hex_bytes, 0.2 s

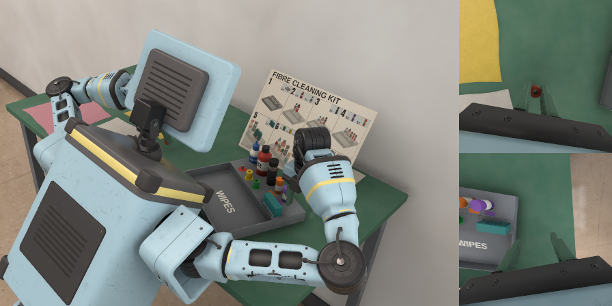R 231 790 930, 0 100 0, 72 0 -70, 59. L -168 867 1361, 31 94 14, 41 0 -91, 19. Base. Camera 920, 3 56 83, 100 -6 0

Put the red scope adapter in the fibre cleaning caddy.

8008008008008008007728AE8A76E3800800800FFF800800800
